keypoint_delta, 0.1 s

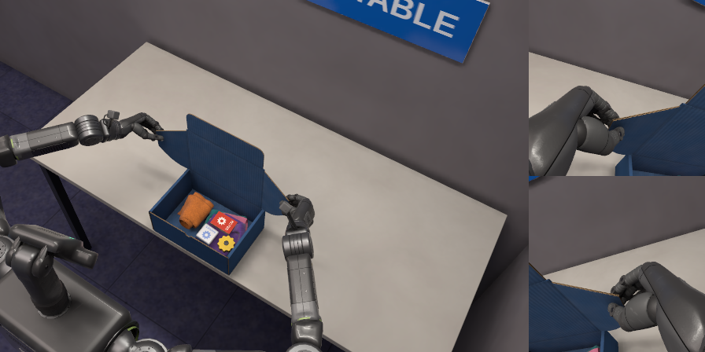R 110 1247 822, -51 57 64, 79 0 62, 0, tips 16 43 122, 23 55 124, 4 56 124, -12 57 122, -28 54 109. L -269 1246 1056, 80 58 -17, -20 0 -98, 0, tips 14 -44 122, 17 -56 124, 4 -57 125, -13 -58 122, -27 -54 110. Base. Camera 2297, 3 81 59, 100 -4 0

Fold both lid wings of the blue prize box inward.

R484501492511500509513501506t503524487i497484493m501494497r500495498l500500500 L500502481503500516500500517t505476487i503517493m500507497r500503499l500500500 B500500500
